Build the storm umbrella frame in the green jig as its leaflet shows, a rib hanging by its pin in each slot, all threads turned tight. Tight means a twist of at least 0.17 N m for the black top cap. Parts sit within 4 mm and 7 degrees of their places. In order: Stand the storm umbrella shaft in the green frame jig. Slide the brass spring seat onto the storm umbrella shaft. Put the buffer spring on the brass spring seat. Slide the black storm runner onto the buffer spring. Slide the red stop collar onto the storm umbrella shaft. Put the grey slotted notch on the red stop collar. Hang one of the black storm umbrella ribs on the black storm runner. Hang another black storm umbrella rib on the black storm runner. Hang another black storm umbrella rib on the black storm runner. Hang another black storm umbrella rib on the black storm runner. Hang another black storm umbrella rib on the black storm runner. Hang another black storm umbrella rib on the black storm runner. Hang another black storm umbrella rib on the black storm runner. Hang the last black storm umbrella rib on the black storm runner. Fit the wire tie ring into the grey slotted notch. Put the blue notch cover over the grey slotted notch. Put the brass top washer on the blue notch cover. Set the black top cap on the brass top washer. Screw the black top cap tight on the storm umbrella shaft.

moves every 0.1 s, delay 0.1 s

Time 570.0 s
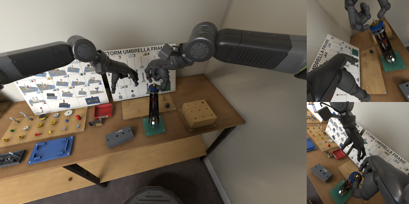C548 R501579339479597487438497578018t517524607i517570607m507544574r490540566l478539560e599533295 L469594356501600500417501445096t515512623i524397625m506394625r490460566l478461559e391542291 E501544

R501495499 L504502502t500487501i500507500m500510500
R501492499t500498500i500502500 L508506506t500484501i500510500m500512500
R506487501501499499500e501493497 L515512513t499487500m500512500
R512486505501497498500e503494496 L522517519t499488500i500508499m500512500
R522486510503494497500e509500494 L528522524t500486500i500511500m500512500
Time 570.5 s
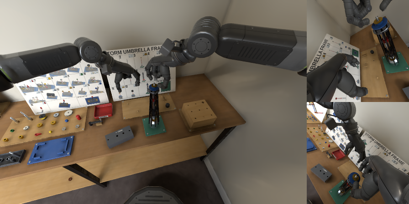C548 R503574340481597487436497577020t517522607i517571608m507544574r490540566l478539560e600531294 L474598361501600500417500445069t515493624i523409625m506410625r490460566l478461559e397544296 E501544

R530488514504492496500e512504493 L532525528t500486500i500512500m500512500
R539491518505490495500e514506492 L534527530t500488500i500512500m500512500
R544494520505488494500 L534528529t500497500i500512500m500512500
R546495521506488493500 L533526529t500498500i500505500m500505500
R545496521506488493500 L533527528t500498500i500505500m500504500
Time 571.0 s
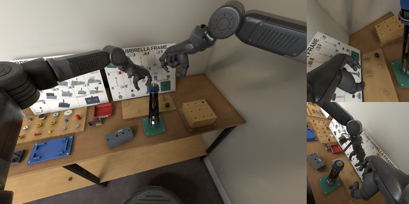C549 R522571349491599493424498565020t517522607i517572608m507544574r490540566l478539560e606534290 L490611376500600500417500445038t515480624i523427626m506427625r490460566l478461559e417553307 E501544

R540496519505489494500 L534527522i500501500
R534497516504490495500 L535526513t500499500i500503500
R525498511503493496500 L537524501t500498500m500502500e537513505
R516497507503496497500 L537523490t500499500m500501500
R507497503502498498500 L537521481
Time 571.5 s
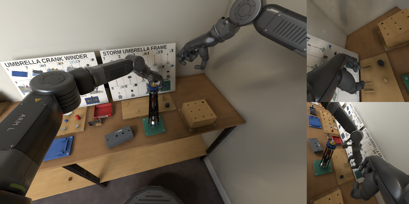C549 R538570357499600499415500553020t517522607i517572608m507544574r490540566l478539560e609537288 L508625380500600500417500445032t515477624i523429626m506430625r490460566l478461559e437561311 E501544

L535521477
L530520478
L523519482
L514513489
R499499499 L507508494
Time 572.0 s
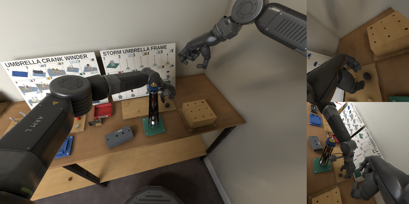C549 R538569357500600500415500552020t517522607i517572608m507544574r490540566l478539560e608537288 L522635372500600500417500445032t515477624i523430626m506430625r490460566l478461559e443565311 E501544

L502504497
hold
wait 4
R498499499 L498498499
L497498499
hold
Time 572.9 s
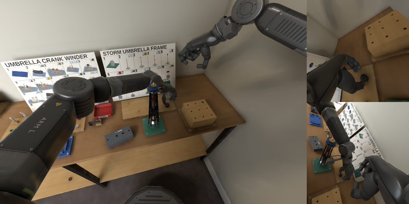C549 R538570357500600500415500552020t517522607i517572608m507544574r490540566l478539560e608537289 L522636371500600500417500445032t515477624i523430626m506430625r490460566l478461559e444565311 E501544

hold
hold
L500502499e504500500
L500506498
L499511498
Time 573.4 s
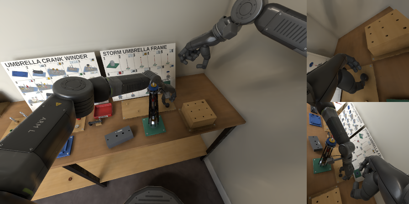C548 R538570357500600500415500552020t517522607i517572608m507544574r490540566l478539560e608537289 L522637371500600500417501445032t515477624i523430626m506430625r490460566l478461559e444565311 E501544

L499514498
L499512498
L499508499500500500500
L499503499
hold
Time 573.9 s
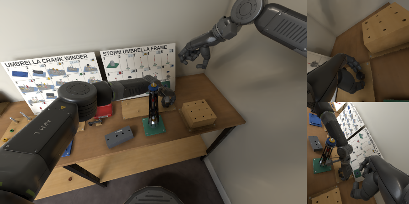C549 R538570357500600500415500552020t517522607i517572608m507544574r490540566l478539560e608537289 L522643371500600500417500445032t515477624i523430626m506430625r490460566l478461559e445569310 E501544

hold
Lt500495500i500505500m500505500
hold
Lt500495500i500506500m500505500
Lt500495500i500506500m500505500
Lt500495500i500506500m500505500
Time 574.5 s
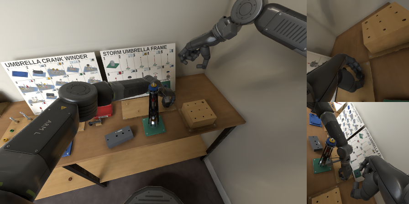C548 R538570357500600500415500552020t517522607i517572608m507544574r490540566l478539560e608537289 L522643371500600500417500445022t515472624i523435626m506435625r490460566l478461559e445569310 E501544

Lt500501500i500501500m500505500
Lt500497499i500502499m500501499
Lt501492497i500504498m500502498r500500499l501500499
Lt501487496i499505498m500503498r500500497l501500497
Lt501491498i499504499m500503499
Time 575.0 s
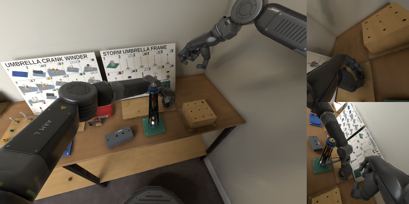C548 R538570357500600500415500552020t517522607i517572608m507544574r490540566l478539560e608537289 L522643371500600500417500445018t515471624i524438625m506437625r490460565l479461559e445569310 E501544

Lr500500497
Li499505499m500504499r500500497l501500498
Lm500504498l501500498
Lr500500497l500500498
Lt501492498r500500497l500500498
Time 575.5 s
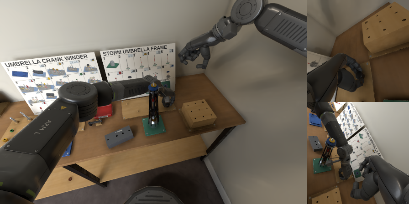C548 R538570357500600500415500552020t517522607i517572608m507544574r490540566l478539560e608537289 L522643371500600500417500445017t515470624i524438626m506437625r490460561l479461555e445569310 E501544

Lt501491498l500500498
L499494499r500499498l500499498
L499487499m500504499
L498475500500497500500i499506498r500499499l500499499
L497465500500494500500t501491497r499499499l500499499e493473504
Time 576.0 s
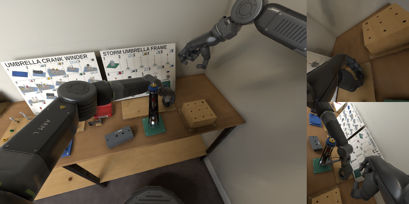C549 R538570357500600500415500552020t517522607i517572608m507544574r490540566l478539560e608537288 L522640371500600500417500444017t515470624i524438626m506437625r491459558l479460552e444566311 E501544

L495455501500490500500e492463504
L494448501500487500500t501489497m500505498r499499499l500499499e491458502
L493444502500485500500r500499499e493456500
Re499498501 L492442503500483500500
L492442503500482500500r500498499
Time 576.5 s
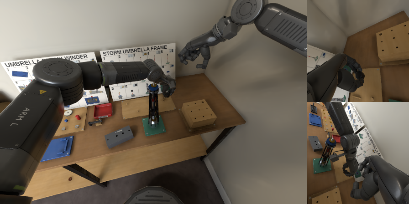C549 R538570357500600500415500552020t517522607i517572608m507544574r490540566l478539560e608537288 L520616372500600500430501429017t515470624i524438625m506438625r490458556l478458551e440545311 E501544

L492442503500482500500
L492445503499482500500
L492442504499482500500
L493442503500482500500e508466490
L493443501500483500500e510468490
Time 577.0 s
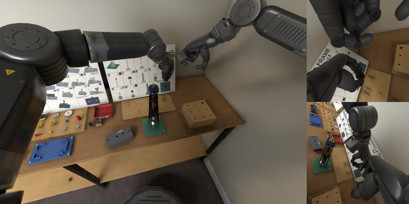C548 R538570358500600500415500552020t517522607i517572608m507544574r490540566l478539560e608538289 L516589375501600500456500410017t515470624i524438625m506438625r490457556l478458551e440528308 E501544

L492448497500483500500e507470488
L490454490500482500500e504472488
L487467478500482501500e498470485
L485479467500482501500
L483489456500482500500
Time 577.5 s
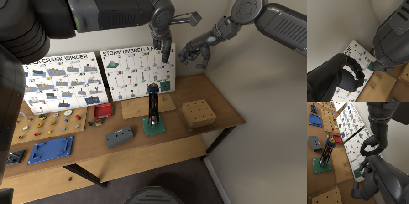C548 R538570357500600500415500552020t517522607i517572608m507544574r490540566l478539560e608537289 L512567370500600500485500401017t515470624i524438625m506438625r490457556l478458551e440511300 E501544

L481496449500482500500
L481499446500483500500e485475480
L482501449499484500500e492476480
L485504456499486500500
R499499499 L489506466499489500500
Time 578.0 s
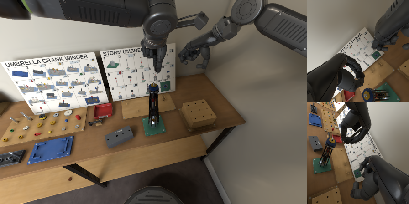C548 R538570358500600500415500552020t517522607i517572608m507544574r490540566l478539560e609537289 L503565346501600501515501401017t515470624i524438625m506438625r490457556l478458551e434499290 E501544

L493507478499493501500
L496505488
L498503495499499500500
L498501498
hold
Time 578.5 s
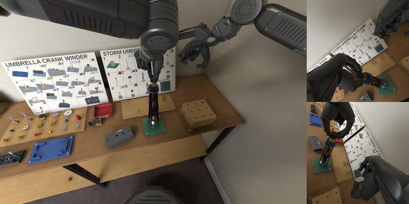C548 R538570358500600500415500552020t517522607i517572608m507544574r490540566l478539560e608537289 L501568338501600501524500403017t515470624i524438625m506438625r490457556l478458551e433498289 E501544

hold
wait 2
L500500499
L500501499500500501500
L500502499
L499503499
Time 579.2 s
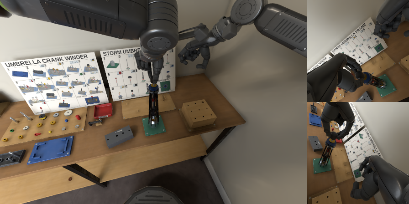C548 R538570358500600500415500552020t517522607i517572608m507544574r490540566l478539560e608537289 L501568338500600500524500403017t515470624i524438625m506438625r490457556l478458551e434498290 E501544

L499504498
L499505498
L499505499
L499499499
hold
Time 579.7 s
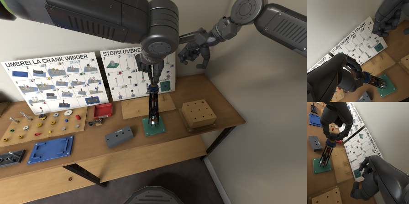C548 R538570358500600500415500552020t517522607i517572608m507544574r490540566l478539560e608537289 L501570338500600501524501403016t515470624i524438625m506438625r490457556l478458551e434499290 E501544

hold
hold
hold
hold
L498497499
L498496499
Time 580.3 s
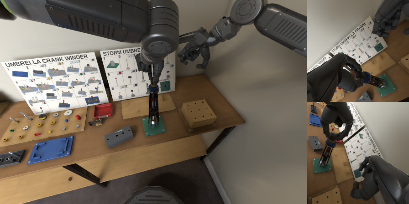C548 R538570358500600500415500552020t517522607i517572608m507544574r490540566l478539560e608537289 L501570338500600500524500403017t515470624i524438625m506438625r490457556l478458551e434499290 E501544

L499494499
L499494499
hold
hold
hold
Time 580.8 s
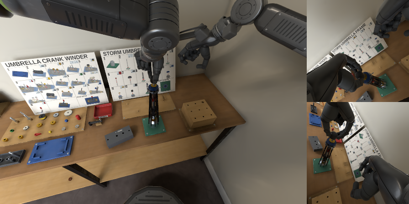C548 R538570358500600500415500552020t517522607i517572608m507544574r490540566l478539560e608537289 L501568338500600500524500403017t515470624i524438625m506438625r490457556l478458551e434498290 E501544

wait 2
L498500499
L498501499
L498503500500501499500
L498504500
L498504499
L499504499
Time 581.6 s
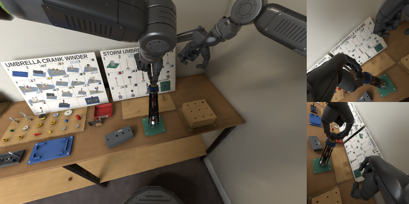C548 R538570358500600500415500552020t517522607i517572608m507544574r490540566l478539560e608537289 L500570338500600500523500403017t515470624i524438625m506438625r490457556l478458551e433499290 E501544

L500504499
L499504499
L499503499
hold
hold
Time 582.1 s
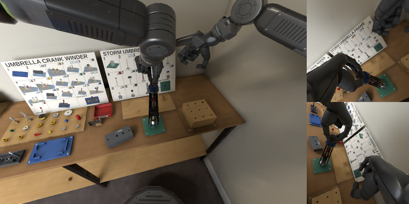C548 R538570358500600500415500552020t517522607i517572608m507544574r490540566l478539560e608537289 L501572338500600500523500403017t515470624i524438625m506438625r490457556l478458551e433500291 E501544

L499499499
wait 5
L499499498500513500500t501487497i499507498m500506498
L499499498499528500500t501484495i499508497m500507497
L498499499499541500500e459517502
L498499499500548500500
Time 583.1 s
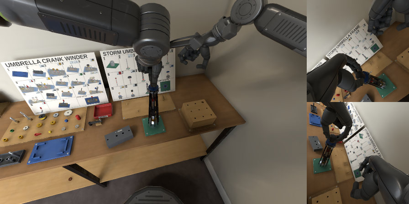C548 R538570358500600500415500552020t517522607i517572608m507544574r490540566l478539560e608537289 L501572338500600499498499400016t515470624i524438625m506438625r490457556l478458551e424503292 E501544

L498499499500550499500
L498499498500550499500e464533506
L499499499500549499500e470541510
L500499499500548499500e478557518
L499499499500548499500e490565523
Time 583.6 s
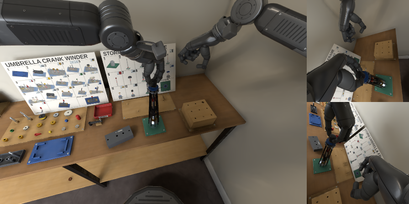C548 R538570358500600500415500552020t517522607i517572608m507544574r490540566l478539560e609537289 L501572338500600500424500435016t515469624i524438625m507438625r490457556l478458551e408522296 E501544

L498499500500548500500
L498499499500551500500
L500499498500552500500
L500499498500552499500
L500499499500549500500
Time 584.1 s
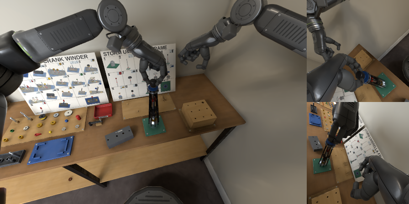C548 R538570358500600500415500552020t517522607i517572608m507544574r490540566l478539560e609537289 L500572338500600499401500514016t515469624i524438625m507438625r490457556l478458551e415542305 E501544

L500500499500542500500t500491498i499505499m500504499
L500501499501530500500t500499500i500501500m500501500
L500502498501512500500t500501500i500499500m500499500e511499503
L499502498500491501500t500501500i500498500m500498500
L498502499500471501500t500502500i500497500m500497500
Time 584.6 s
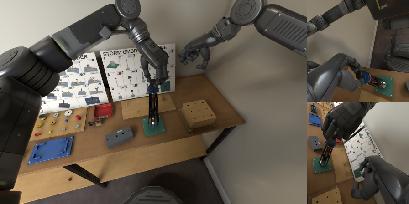C548 R538570357500600500415500552020t517522607i517572608m507544574r490540566l478539560e608537289 L501572338501600500420501560019t516472624i524437625m506437625r490457556l478458551e424543309 E501544

L498500500501454501500t500502500i500497500m500497500e461491486
L499499499501445500500t500504500i500496500m500496500
L499498498501445499500t500503500r500502502l500501502e465474480
L500498498500447499500m500497500r500501504l500501503
L500498498500449499500i500499500r500502507l501503504e487464483
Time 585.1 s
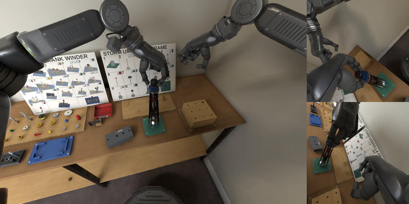C548 R538570357500600500415500552020t517522607i517572608m507544574r490540566l478539560e609537289 L501573338499600500401499484028t515475624i524432625m507432625r490458557l478459552e408534301 E501544

L501499499500450499500i499499500l501501505
L500499499501452500500r500500504
L501498499501452500500r500500502l500500503
L500499499500450500500r500500502e527467497
L500499499500447500500l500500502
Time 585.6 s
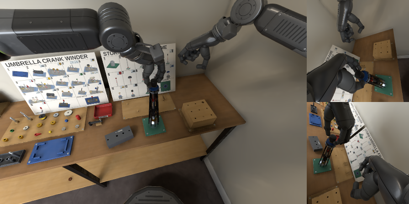C548 R538570358500600500415500552020t517522607i517572608m507544574r490540566l478539560e609537289 L501573338500600500447500415029t515476624i523431625m507431625r490459564l478461558e413518296 E501544

L500499499500442500500r500500502e549470501
L501498499500439500500r500501501
L500498499500441500500t500497500i500502500m500502500r500501501
L500499499500451501500t500495500i500504500m500504500e549490502
L499499498500463501500t500495500
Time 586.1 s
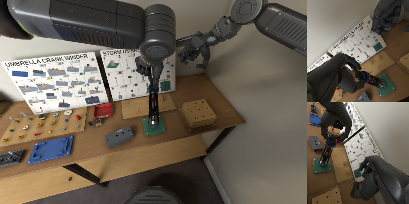C548 R538569358500600500415500552020t517522607i517572608m507544574r490540566l478539560e608537289 L501572338501600500540500408027t515474624i523432625m507432625r490460566l478461559e436507297 E501544

L499499498500479501500t500495500i500504500m500504500
Lt500496500i500504500m500504500
Lt500501500i500504500m500504500
Lt500499499i501500500m499500500
Lt500491498i500502499m500502499r500500499l501500499
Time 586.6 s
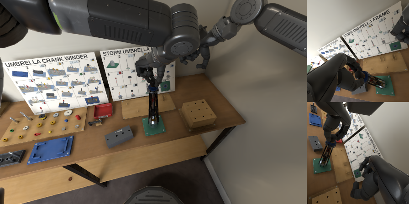C548 R538570358500600500415500552020t517522607i517572608m507544574r490540566l478539560e608537289 L501572338500600500562500422019t515472625i523437625m507437625r490460566l478461559e442507297 E501544

Lt501483495i499504498m500504498r500500497l501500497
Lt502481494i499507497m500507497
L500500499t501484495i499508498m499508497r500500497
Lr500500497l500500498
Ll501500498
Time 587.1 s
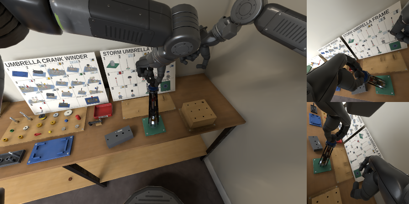C548 R538570358500600500415500552020t517522607i517572608m507544574r490540566l478539560e608537289 L501572338500600500562500422016t515468624i524437625m506436625r490460562l479460556e442507297 E501544

Lr500500497l501499498
Lm500508497r500500497l500499498
hold
L499500499500507499500r500499497l500500498
L499500498500521499500
L498500498500535500500l500499498
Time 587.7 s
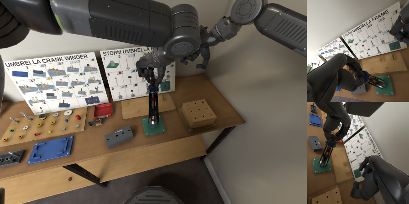C548 R538570358500600500415500552020t517522607i517572608m507544574r490540566l478539560e608537289 L501573338500600500557500418016t515468624i524438625m506436625r490460558l479460553e439507297 E501544

L498500499500546500500e456508498
L498500499500552500500r499499499
L498500499500555500500e449521498
L499500498500555499500
L499500499500554499500r500498499e458528498
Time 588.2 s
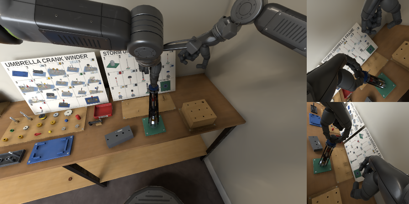C548 R538570358500600500415500552020t517522607i517572608m507544574r490540566l478539560e608537289 L501573338499600500478500402016t515468624i524438625m506436625r490459556l478458551e416515297 E501544

L499500499500552499500
L499500499500550499500
L499499499500549499500e488546512
L499500500500549500500e499554517
L499500500500551500500
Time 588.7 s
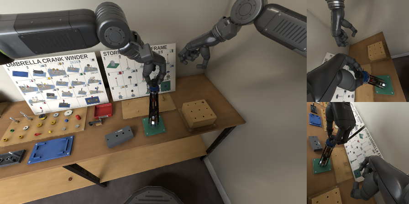C548 R538570358500600500415500552020t517522607i517572608m507544574r490540566l478539560e609537289 L501573338500600500411500454016t515468624i524438625m506436625r490457556l478458551e407534300 E501544

L499500499500553499500
L500500499499554499500
L500500499499552500500
L500500499500547500500t500488497i499506498m500506498
L500499498500535500500t500496499i500502499m500502499e531500509
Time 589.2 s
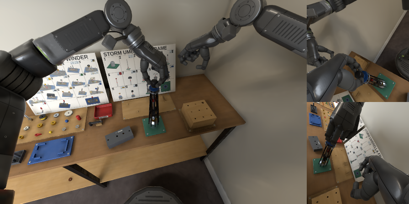C548 R538570358500600500415500552020t517522607i517572608m507544574r490540566l478539560e609537289 L501573338500600500408500539016t515468624i524438625m506436625r490457556l478458551e422546308 E501544

L500499498500522500500t500501500i500499500m500499500
L499499499500500501500t500501500i500498500m500498500
L499499499500480501500t500501500i500498500m500498500
L498500499500460501500t500502500i500497500m500497500
L498499498500448500500t500504500i500496500m500496500e458489484
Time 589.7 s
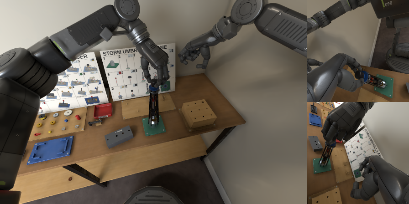C549 R538570357500600500415500552020t517522607i517572608m507544574r490540566l478539560e608537288 L501573338500600500411500545021t515471624i524435625m506434625r490457556l478458551e419545307 E501544

L499498498500444499500m500497500r500501501l500500501
L500498498500446499500t500503500m500499500r500502504l500500503e470470481
L500499498500449499500t500502500i500499500l500501503
L500498499501450500500i500499500r500501506l501502506
L500499499500451500500l500501503
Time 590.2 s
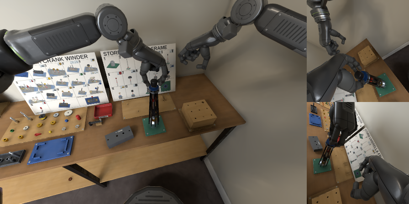C548 R538570358500600500415500552020t517522607i517572608m507544574r490540566l478539560e609537289 L501573338500600500410500457028t515475624i524432625m506431625r490459559l478459554e407532299 E501544

L501498499500450500500m500499500l500500503
L501499499500450500500r500500502l500500502e523470499
L501498499500447500500r500500502
L500499499500442500500r500500502e545470503
L500498499500439500500r500500502
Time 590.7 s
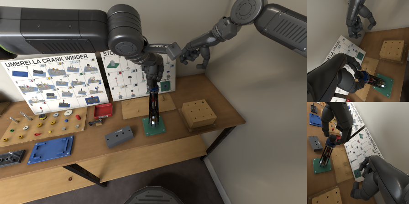C548 R538570358500600500415500552020t517522607i517572608m507544574r490540566l478539560e609537289 L501573338500600499475499403029t515475624i524431625m506430625r490459564l478460558e419517298 E501544

L500499499500439501500t500499500r500501502l501501501e558479504
L500499499500447501500t500495500i500504500m500504500
L499499499500459501500
L499499498500475501500t500495500m500504500
L498499498500489501500t500496500i500504500m500504500
